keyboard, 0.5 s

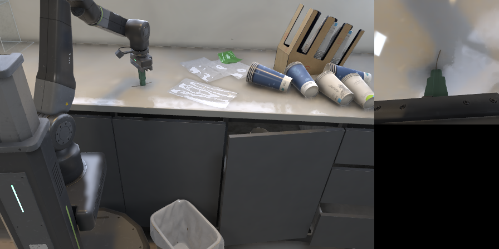R -183 610 1196, 0 100 0, -54 0 84, 0. Camera 1422, 0 57 82, 100 -1 0

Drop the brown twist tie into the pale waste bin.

> d6 r49 s10
